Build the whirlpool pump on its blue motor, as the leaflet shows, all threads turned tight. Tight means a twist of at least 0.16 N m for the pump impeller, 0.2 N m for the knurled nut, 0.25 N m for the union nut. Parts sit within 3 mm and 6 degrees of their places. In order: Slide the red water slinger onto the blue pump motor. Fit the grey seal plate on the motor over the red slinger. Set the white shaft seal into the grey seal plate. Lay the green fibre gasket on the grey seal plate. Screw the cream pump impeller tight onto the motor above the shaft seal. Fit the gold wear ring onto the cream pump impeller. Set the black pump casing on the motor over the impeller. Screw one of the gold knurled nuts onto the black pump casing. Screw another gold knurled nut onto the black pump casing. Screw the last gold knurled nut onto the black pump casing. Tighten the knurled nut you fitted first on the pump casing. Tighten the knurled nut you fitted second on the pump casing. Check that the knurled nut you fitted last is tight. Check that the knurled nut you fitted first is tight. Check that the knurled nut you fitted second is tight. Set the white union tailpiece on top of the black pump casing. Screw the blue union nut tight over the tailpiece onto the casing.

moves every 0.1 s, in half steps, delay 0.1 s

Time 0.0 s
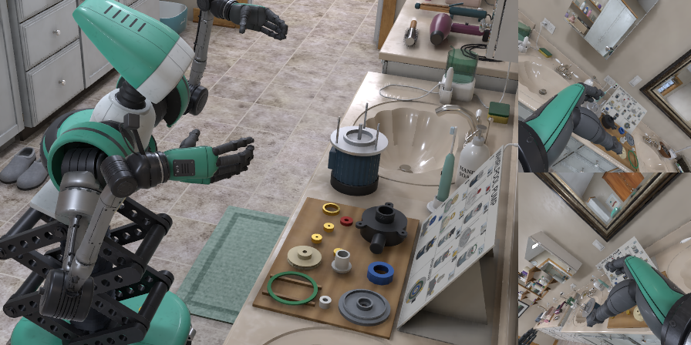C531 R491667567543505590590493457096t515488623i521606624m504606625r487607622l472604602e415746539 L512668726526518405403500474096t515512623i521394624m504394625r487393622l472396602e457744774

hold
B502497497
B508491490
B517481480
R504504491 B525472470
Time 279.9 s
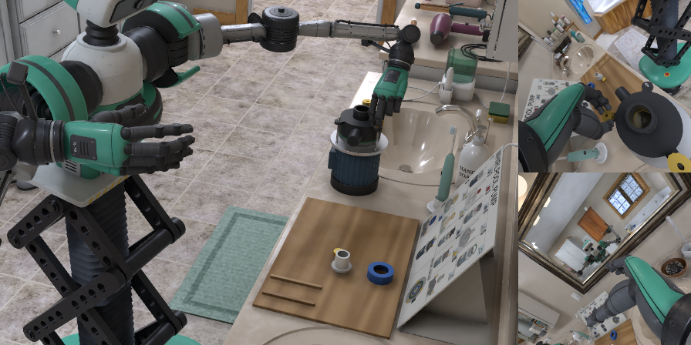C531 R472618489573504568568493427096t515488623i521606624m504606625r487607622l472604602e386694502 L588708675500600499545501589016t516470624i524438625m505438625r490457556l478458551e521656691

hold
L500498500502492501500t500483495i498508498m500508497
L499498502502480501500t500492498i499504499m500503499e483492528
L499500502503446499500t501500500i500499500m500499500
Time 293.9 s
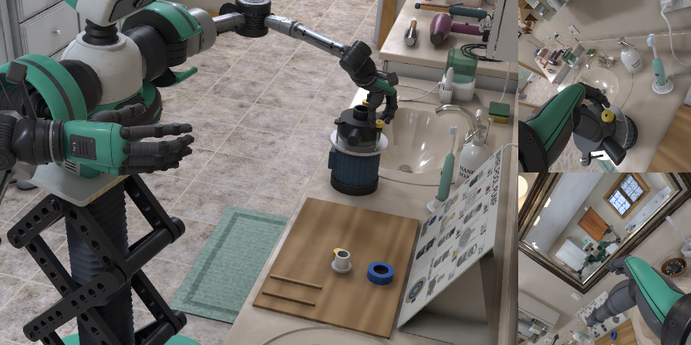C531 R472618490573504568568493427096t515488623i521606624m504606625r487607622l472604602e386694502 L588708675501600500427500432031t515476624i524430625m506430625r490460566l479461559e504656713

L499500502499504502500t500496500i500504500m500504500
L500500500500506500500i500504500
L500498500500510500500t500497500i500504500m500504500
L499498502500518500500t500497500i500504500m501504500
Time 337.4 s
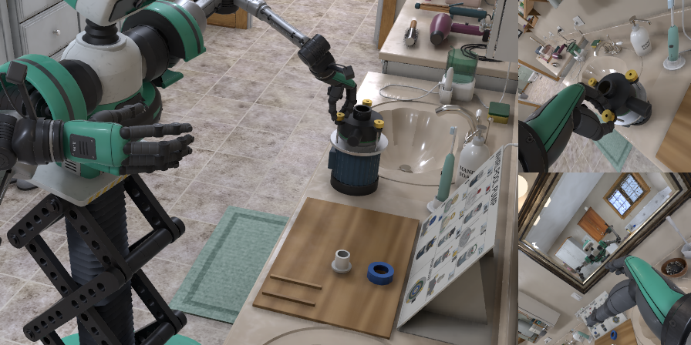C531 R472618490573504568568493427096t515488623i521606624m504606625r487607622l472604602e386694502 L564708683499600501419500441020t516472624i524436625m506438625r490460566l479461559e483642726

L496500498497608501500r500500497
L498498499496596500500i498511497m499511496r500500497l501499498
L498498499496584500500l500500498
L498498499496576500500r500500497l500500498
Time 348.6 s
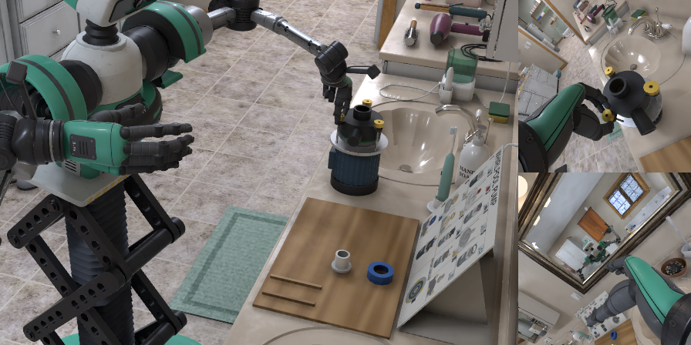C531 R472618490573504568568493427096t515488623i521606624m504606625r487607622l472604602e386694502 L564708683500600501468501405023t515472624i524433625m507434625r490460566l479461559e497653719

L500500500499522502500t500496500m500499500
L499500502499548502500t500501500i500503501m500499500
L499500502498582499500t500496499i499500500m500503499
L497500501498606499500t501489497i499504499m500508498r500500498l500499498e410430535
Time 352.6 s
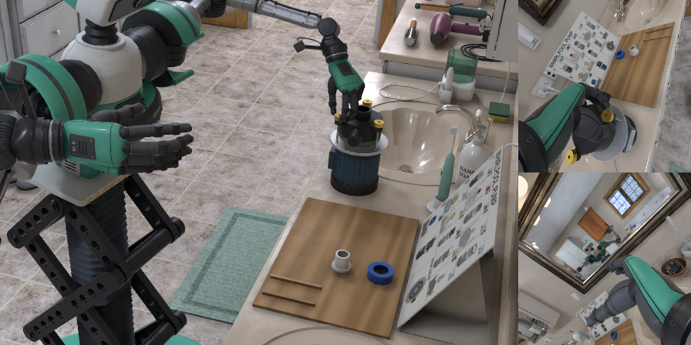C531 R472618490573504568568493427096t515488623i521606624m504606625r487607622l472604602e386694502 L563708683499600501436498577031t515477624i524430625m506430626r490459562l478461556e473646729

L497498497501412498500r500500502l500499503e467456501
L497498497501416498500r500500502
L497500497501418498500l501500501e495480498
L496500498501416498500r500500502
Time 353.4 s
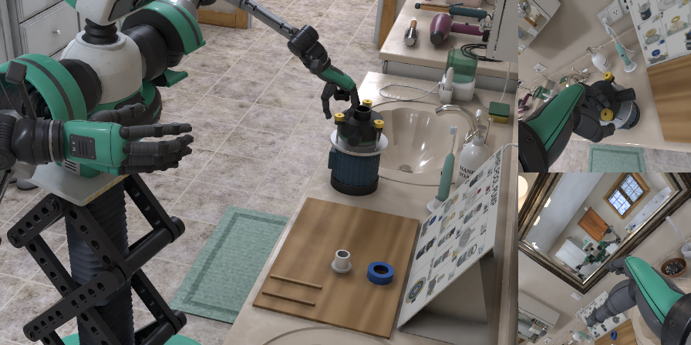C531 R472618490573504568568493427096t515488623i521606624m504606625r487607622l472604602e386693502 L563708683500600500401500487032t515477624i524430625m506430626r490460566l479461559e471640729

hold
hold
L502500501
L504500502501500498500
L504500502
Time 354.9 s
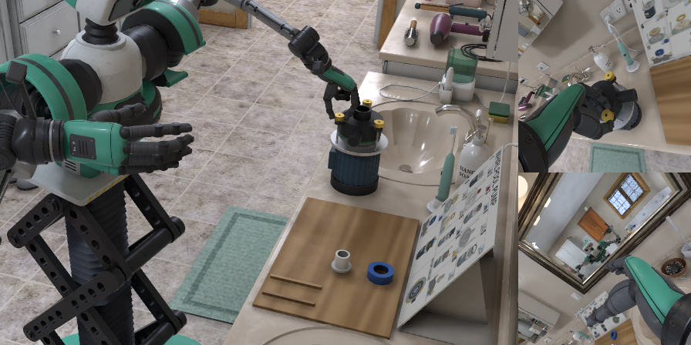C531 R472618490573504568568493427096t515488623i521606624m504606625r487607622l472604602e386693502 L564708683500600501401501486021t515470624i524436625m507432625r490460566l479461559e472640729

Lt501491498i499504499m499505499r500499499l500500499
Lt502486496i499507498m499507498r500500497l501500497
Li499507498
L499500502500504500500t502484494i499508497m500507497r500500497l501499497
L499498502500512500500t502482493i498510497m500508497r500500497l501499497e490504502
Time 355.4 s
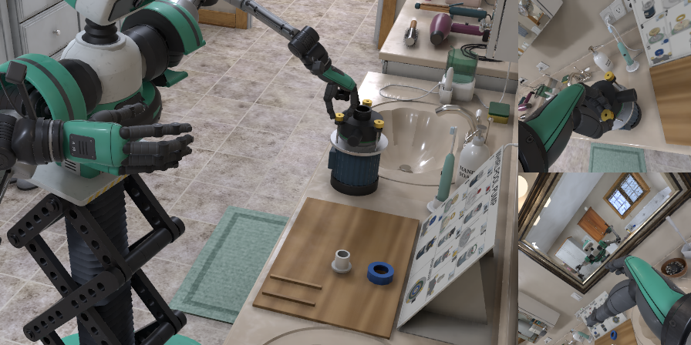C531 R472618490573504568568493427096t515488623i521606624m504606625r487607622l472604602e386693502 L563708683500600501401501487017t515468624i524437625m506434625r491460563l479461556e472640729

L501498503500526500500t502481493m500509497
L500498500498544499500t501480493i498511497m500510497r500500497l500500498
L500498500498542499500t501478492i498512496r499500497l500500498
L500498500500524500500t501475490i498513495m500511495
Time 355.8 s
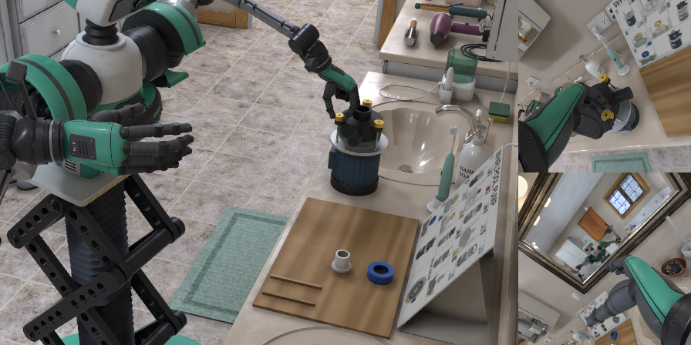C531 R472618490573504568568493427096t515488623i521606624m504606625r487607622l472604602e386694502 L563708683501600500400501508017t517468624i523437625m506435625r491460560l479460554e469640729

Lt501473489i498514495m500512495r500499498l500499498
hold
L500498500t501472488i498514495m499512495l500499499
Lr499499499
Lt501471488i498515495m499513495l500499499
Lr499499499
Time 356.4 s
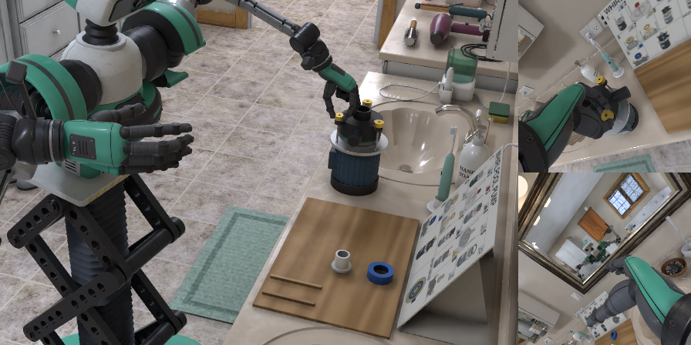C531 R472618490573504568568493427096t515488623i521606624m504606625r487607622l472604602e386694502 L563708683501600501401501514016t517467624i524437625m506435624r490459557l479459551e468639729

L500498500
hold
Lt500471487r500498499
hold
L500498500500506500500
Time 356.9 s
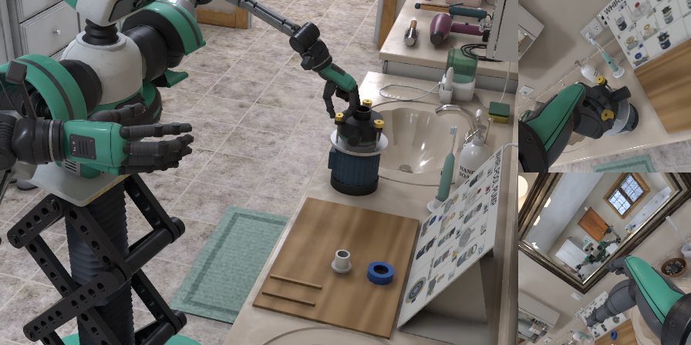C531 R472618490573504568568493427096t515488623i521606624m504606625r487607622l472604602e386694502 L563708683501600501401501514016t516467624i524438625m506436625r490457556l478458551e468639729

L498498499499530502500
L500498500499552502500t500478492i498511496m500510496
L500498500500542500500t500481493i498510496m500509496
hold
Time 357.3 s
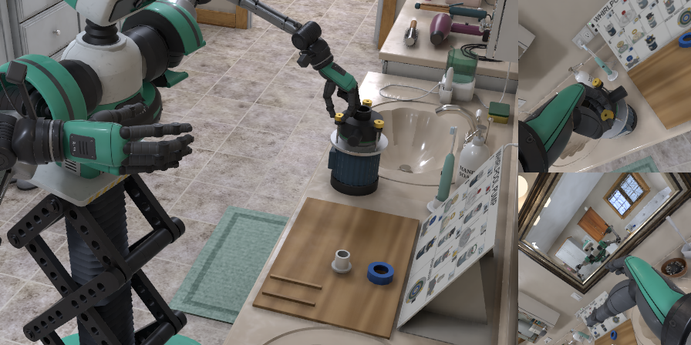C531 R472618490573504568568493427096t515488623i521606624m504606625r487607622l472604602e386694502 L563708683500600500407500536016t515468624i524438625m506435625r490457556l478458550e468639729

hold
Lt500478492m500510496
L500498500500506500500t501474489i498513496m500512495
L500498500500532500500t501471487i498514495m500513494e503518503
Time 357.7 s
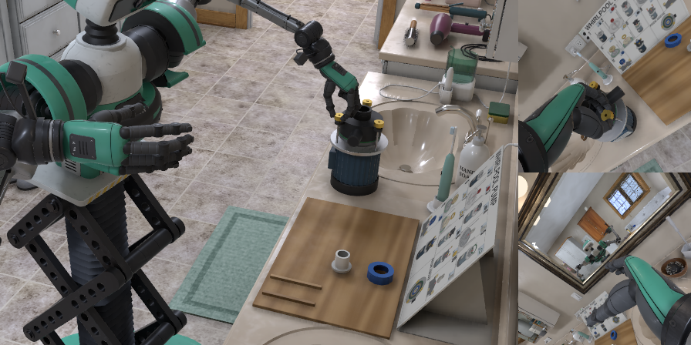C531 R472618490573504568568493427096t515488623i521606624m504606625r487607622l472604602e386694502 L563708683501600501408500540016t515468624i524438625m506435625r490457556l478458550e468639729

L500498500500558500500
L500498500498548499500t501474489i497513495m500512495
L501496498498524499500t500479492i497510496m500510496
Lt501476491i497512496m500511496
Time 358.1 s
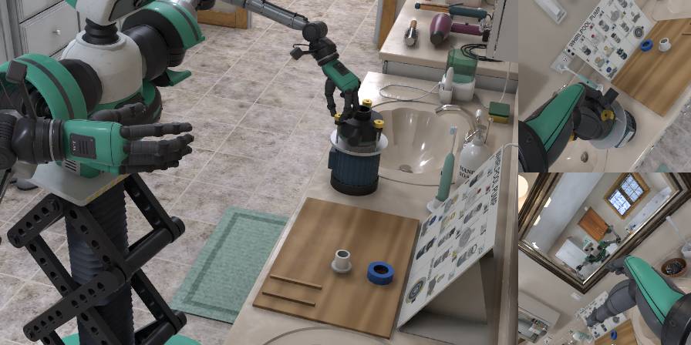C531 R472618490573504568568493427096t515488623i521606624m504606625r487607622l472604602e386693502 L563708683501600500423501564016t515467624i524438625m506435624r490457556l478458550e469643730

Lt500480493i499510497m500509497
L500498500500502500500t501477491i499511496m500510496
L500498500502528501500t501474489i498513495m500512495
L500498500502556501500t501472488
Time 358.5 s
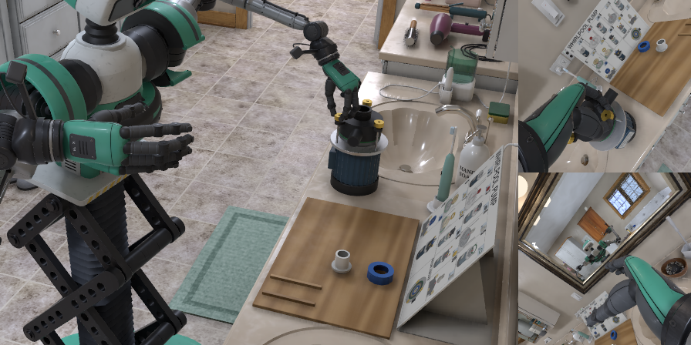C531 R472618490573504568568493427096t515488623i521606624m504606625r487607622l472604602e386693502 L563708683501600500425501566016t515468624i524438625m506435625r490457556l478458550e469644730

L500498500500552500500t502471487i497514495m500513494
Li498514495
hold
Lt501471488
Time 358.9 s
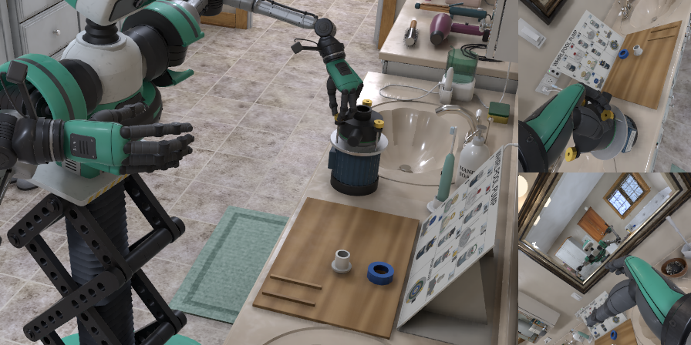C531 R472618490573504568568493427096t515488623i521606624m504606625r487607622l472604602e386693502 L563708683501600500446500584016t515467624i524438625m506435624r490457556l478458550e474647729

L501498498500504500500
L501498498501530503500
L501498498501558503500
L501498498500550500500
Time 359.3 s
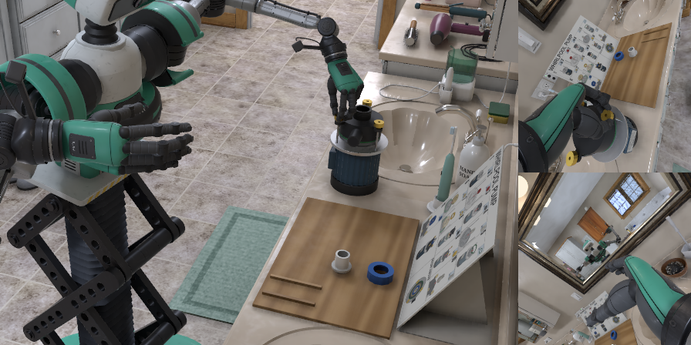C531 R472618490573504568568493427096t515488623i521606624m504606625r487607622l472604602e386693502 L563708683500600501457500590016t515468624i524438625m506435624r490457556l478458550e475648729

L501498498498524499500
hold
hold
L500498500502532501500
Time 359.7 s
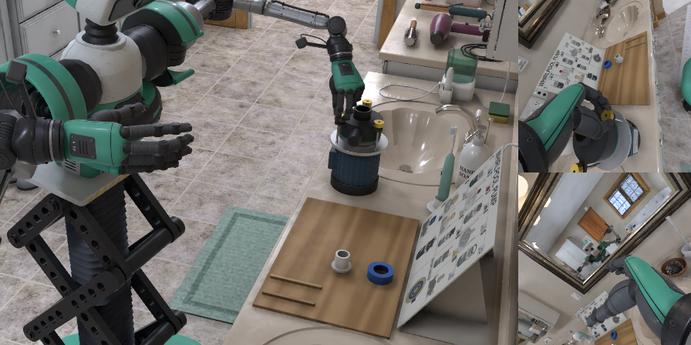C531 R472618490573504568568493427096t515488623i521606624m504606625r487607622l472604602e386693502 L563708683501600500473500596016t515468624i524439625m506436624r490457556l478458550e480650727

L500498500502560501500
L501498498499550502500
L501496498499522502500
hold
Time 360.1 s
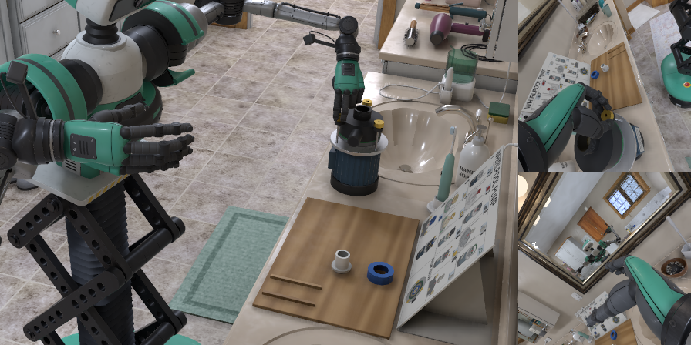C531 R472618490573504568568493427096t515488623i521606624m504606625r487607622l472604602e386693502 L563708683500600500502500600016t516468624i524438625m506436624r490457556l478458550e487651725

hold
L501498498500532500500
L501498498500560500500
L501496498500550500500
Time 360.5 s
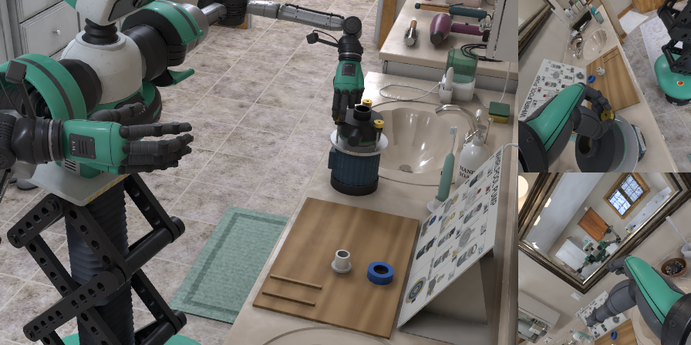C531 R472618490573504568568493427096t515488623i521606624m504606625r487607622l472604602e386693502 L563708683501600500516500599016t516468624i524438625m506436624r490457556l478458550e489652724

L499496497502522501500
hold
Lt499471487
L499496497500506500500
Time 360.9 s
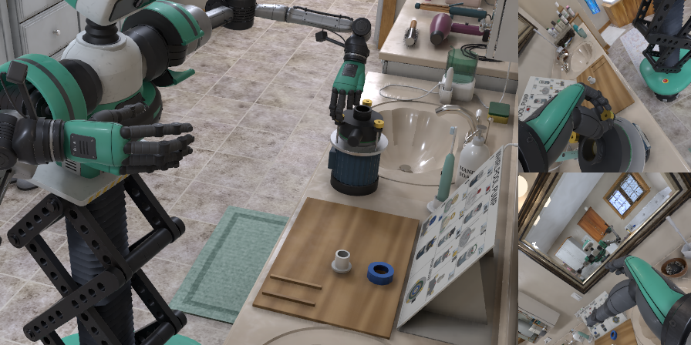C531 R472618490573504568568493427096t515488623i521606624m504606625r487607622l472604602e386693502 L564708684501600501531499595016t516468624i524438625m506436624r490457556l478458550e494653721

L501496498500534500500
L501496498500558500500
L501496498500548500500
hold
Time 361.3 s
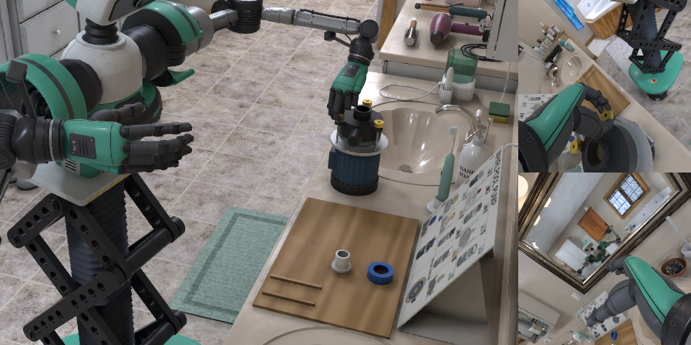C531 R472618490573504568568493427096t515488623i521606624m504606625r487607622l472604602e386693502 L564708684501600500556499583016t516467624i524438625m506436624r490457556l478458550e500655717

hold
hold
L499496497500534500500
L501496498502560501500
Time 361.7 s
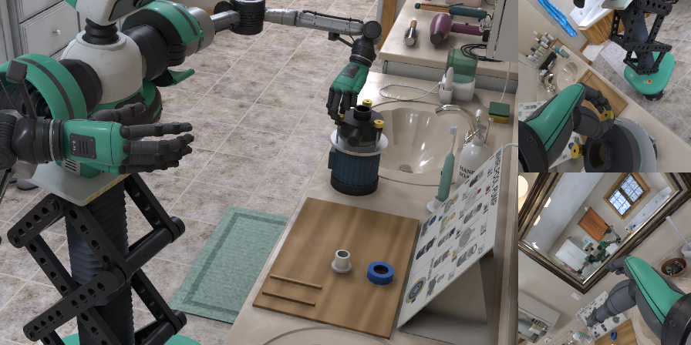C531 R472618490573504568568493427096t515488623i521606624m504606625r487607622l472604602e386693502 L564708684501600500559499581016t516467624i524438625m506435624r490457556l478458550e500655716

L501496498501550503500
L499496497502522501500
hold
hold
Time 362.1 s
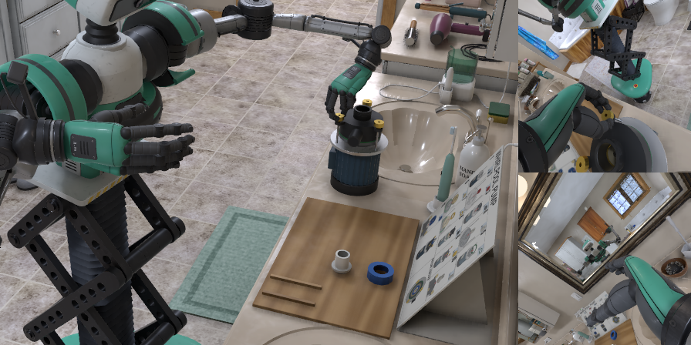C531 R472618490573504568568493427096t515488623i521606624m504606625r487607622l472604602e386693502 L564708684501600501579499561015t516467624i524438625m506436624r490457556l478458550e506657712

L498496499500494500500t498478491i498511496m500509496
L499496497500482500500t499492498i499504499m500503499
L499496497500450500500t500501500i500499500m500499500
L496498498501418498500t500501500i500499500m500499500
